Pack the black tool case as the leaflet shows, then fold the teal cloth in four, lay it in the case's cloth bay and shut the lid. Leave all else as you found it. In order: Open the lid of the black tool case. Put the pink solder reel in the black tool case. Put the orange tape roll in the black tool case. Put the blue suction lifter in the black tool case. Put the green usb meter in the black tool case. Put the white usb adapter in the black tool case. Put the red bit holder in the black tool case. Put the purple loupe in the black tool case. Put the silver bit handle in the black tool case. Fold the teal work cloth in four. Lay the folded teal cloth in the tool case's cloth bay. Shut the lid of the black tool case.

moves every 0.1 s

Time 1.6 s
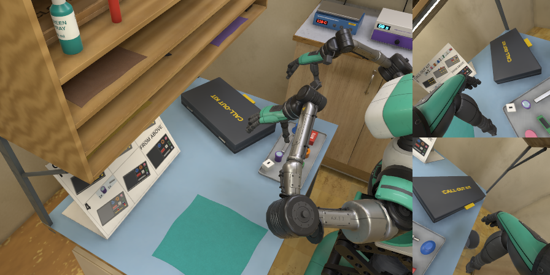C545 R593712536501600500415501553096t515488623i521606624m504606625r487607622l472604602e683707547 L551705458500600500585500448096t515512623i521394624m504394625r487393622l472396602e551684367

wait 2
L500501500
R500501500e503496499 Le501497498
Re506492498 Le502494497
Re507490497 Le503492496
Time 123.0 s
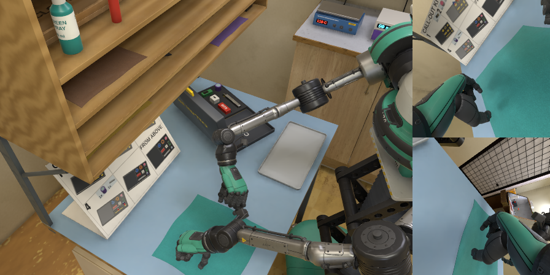C545 R519746416469590470567499426031t515515624i515578625m506544575r490540566l479539560e586691486 L490745370488597481585500447030t515484624i515422626m506457574r490460566l479461559e583660332

R500501500 L500501500500501500500
R501507498500501500500 L499507499
R502513496500502500500 L498513498500502500500
R502516496 L497516498
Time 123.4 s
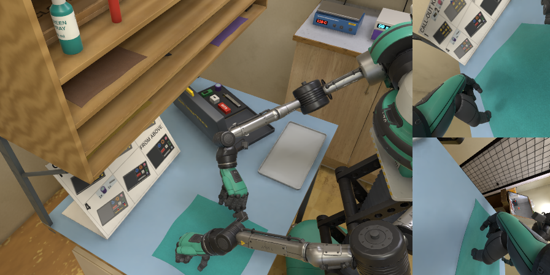C545 R520749415469590471566499425031t515515624i515578625m506544575r490540566l479539560e587692485 L490748370487597481583500445030t515484624i515422626m506457574r490460566l479461559e582662333

R502514496500501501500 L497515497500501500500
R501510496500501501500 L498511498
R499506498500501500500 L499506499
R498503499
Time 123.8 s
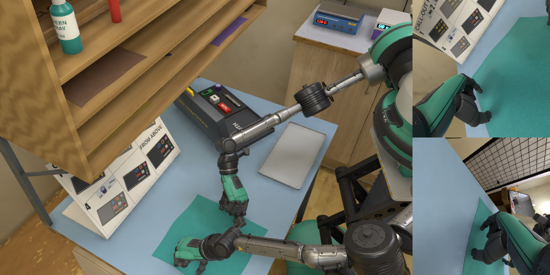C545 R520754413468590471565499424031t515515624i515578625m506544575r490540566l479539560e587692483 L489752369487597481583500444030t515485624i515423625m506457574r490460566l479461559e581664335

R498502499
hold
R499502500
hold
Li500498500
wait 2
R499503500501500500500
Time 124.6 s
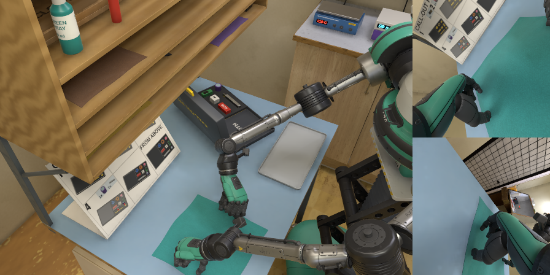C545 R520754413467590471565500424031t515515624i515578625m506544575r490540566l479539560e587692482 L489752369487597481583500444030t515484624i515422625m506457574r490460566l479461559e581664335

hold
hold
hold
Rt500505500i500495500 Lt500495500i500504500
L500504498
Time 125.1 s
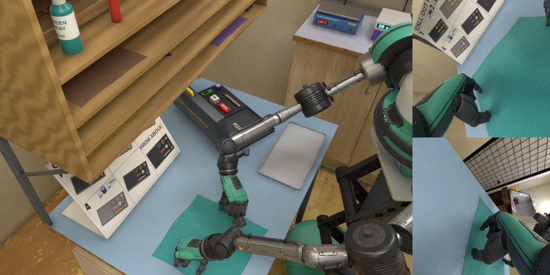C545 R520754413467590472565500424029t514517624i515577625m506544575r490540566l479539560e587692482 L489752370487597481583500444029t515484624i515423625m506457574r490460566l479461559e581664335

Li500505500
R499503500t501505500i501495500 Lt500495500i500505500
Li500505500
Rt501504500 Lt500495500i500505500
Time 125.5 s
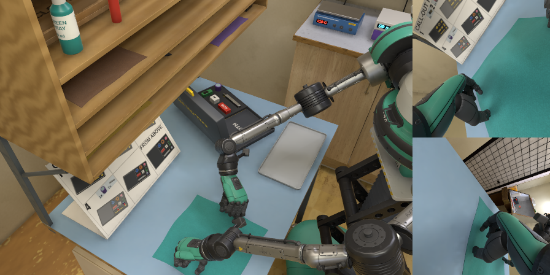C545 R520754413467590472565500424024t514521624i515575625m506544575r490540566l479539560e587692482 L489752369487597481583500444025t514481625i514426625m506457574r490460566l479461559e581664335

Rt501504500i500495500 Lt501495500i501506500
R499504500t501504500 Lt501495500
Rt501505500i500495500 Lt501494500i500507500
Rt501505500i501494500 Lt501494500
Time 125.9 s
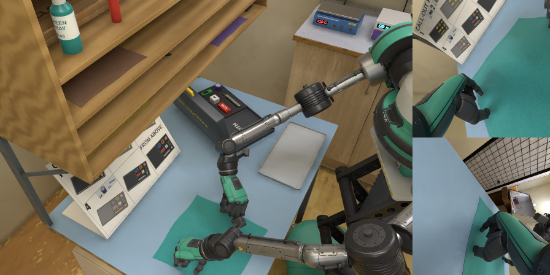C545 R520754413467590472565500424020t514523625i514573626m506543575r490540566l479539560e587692482 L489752369487597481583501444019t514477625i514430626m506457574r490460566l479461559e581664335

R499503501t501505500 L501505499500500499500t501494500i501507500
Rt501505500i501493500 Lt501494499i501508499
R498504501t501505500i501493500 Lt501493499i501509499
Rt501505500i501492500 Li501509499
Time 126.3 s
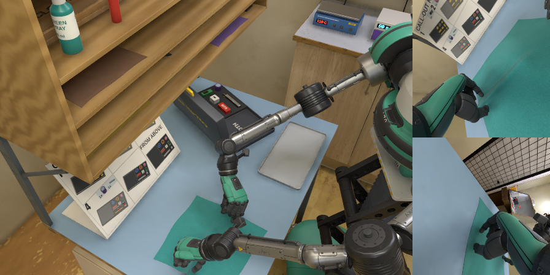C545 R520754412467590471565500424014t514528625i515571626m506544575r490540566l479539560e587691481 L488752370486597482583501444010t515471624i515434626m506457574r490460566l479461559e581665335

R499504502t501505499i501491499 Lt500496500
Rt501505500i501490499 Li501508499
R499504502t500504500i501490499 Lt500497500i501508499
Rt500504500i501491499 Lt500496500i501508499
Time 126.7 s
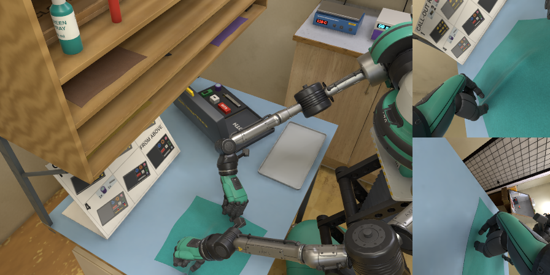C545 R520754412467590471565500424006t515533625i515565626m506544575r490540566l479539560e587692481 L488752370486597482583501444005t515467624i515438626m506457574r490460566l479461559e581665335

Rt500505500i501491499 Lt500496500i501508499
Rt500505500i501490499 Lt500496500i501508499
Rt500505500i501490499 Lt500496500i501509499
Rt500505500i502489499 Lt500496500i501509499
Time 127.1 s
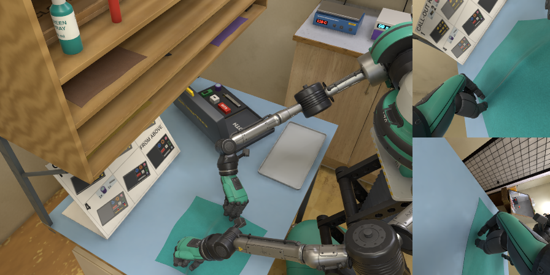C545 R520754412467590471565499424000t515539625i515561627m506544575r490540566l479539560e587692481 L488752370486597482583501444000t515462624i516442627m506457574r490460566l479461559e581665335

Lt500496500i502510498
Rt501508497i503484495m500500499r500500499l500500499 Lt500496500i502510497
Rt502516494i504478492m500500497r500500497l501500497 Lt500498500i501504499
Rt502519492i505476490 Lt501492497i502512496m500500499r500500499l500500499
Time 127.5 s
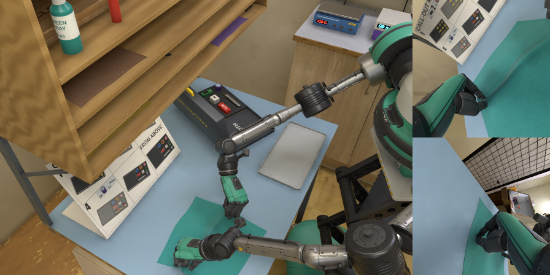C545 R520754412467590471565500424000t516544624i517553626m506544573r490540564l479539558e587692481 L488752369486597482583501444000t515461625i516445627m506457574r490460566l479461559e581665335

Rm500500497r500500497l501500497 Lt501485494i503520492m500500497r500500497l500500497
Ri504478490m500500497r500500497l501500497 Lt502480491i505526489
Rm500500497r500500497 L502505499i503525489m500500497r500500497l501500497
Rm500500497r500500497l500500498 Lm500500497r500500497
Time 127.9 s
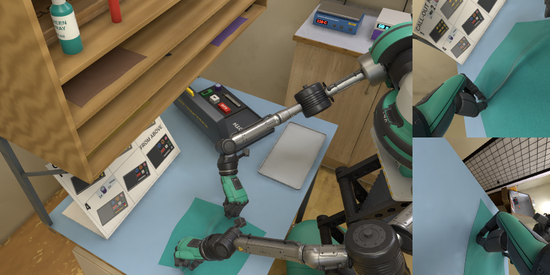C545 R520754412467590471565500424000t515544624i516553626m506544569r490540561l480539555e587692482 L489752370487597482583501444000t515461624i516448626m506456570r490460562l479461556e581665335

Rm500500497r500500497l500500498 Lm500500497r500500497l501499498
Rm500500497l500500498 Lm500500497r500500497l500500498
Rt502514494i504482493m500500497r500501497l500501498 Lm500500497r500500497l500500498
Rt501505498i502491497m500500497l500501498 L500505498m500500497l500500498
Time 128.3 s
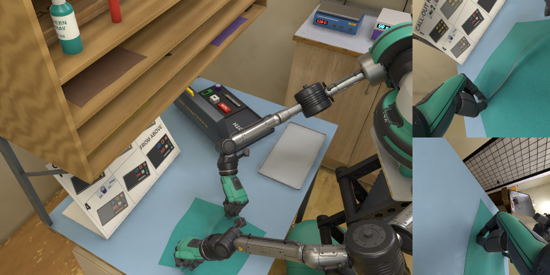C545 R520754413467590472565500424000t515544624i516553626m506544565r491540557l479540552e587692482 L489752370487597482583501444000t515461624i516448626m506456566r490460559l479460553e581665335

Rt500501499i501495499l500501499 Lm500500497r500499498l500499498
Rt500501499m500501500r499502500l500501500
R499504501501500500500i501495499m500500502r499501502l500500502 Lm500499498l500499499
Rt501506498i502492497m500500503r500500503l500500503 Lr499499499l500499499
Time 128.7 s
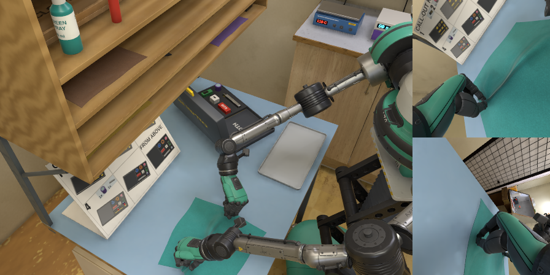C545 R520754413467590472565500424000t514542624i516553626m506544565r490542558l478541553e587692481 L489752370487597482583501444000t515461624i516448626m506456563r490459557l478459551e581665335

Rt502513495i503485494r500500502 Lm500499499
R499504502t503519492i504480491m500501500r500501499l500501500 L501504498r500499499
Rt503521492i504480491m500501498l500501498 Lr500498499
R498505502t503521492i504480491m500500497r500501498
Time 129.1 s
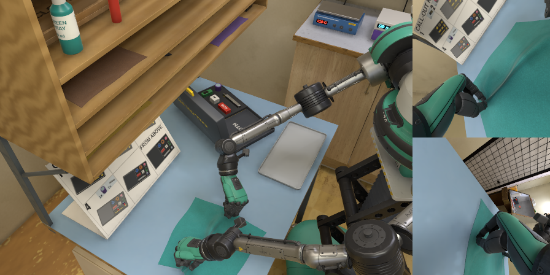C545 R520754413467590472565500424000t514543624i517551626m506545565r490542558l478541553e587692482 L489752370487597482583501444000t515461624i516448626m506455563r490458556l478458551e581665335

Rm500500498r500501498l500500498
Rt504521492i504479490m500500498
R499505501i504478490
hold
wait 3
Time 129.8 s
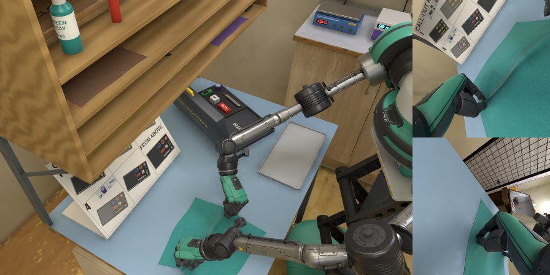C545 R519754413467590472565500424000t513544624i517552626m506545563r490543556l478541551e587691481 L489752370487597482583501444000t515461624i516448626m506455563r490457556l478458551e581665335

R501491501t503510496i502489496m500501498r500501498l500501498e499499511 L502491498
R504477501t502502499i501496499m500501499l500501499e500499521 L504477498
R507461500i500497499m500499503r500499502l501500502e500498524 L505462499500501500500
R510454500i500496498m500499505r500498504l501498504 L508455500500501499500t502485495i503517493
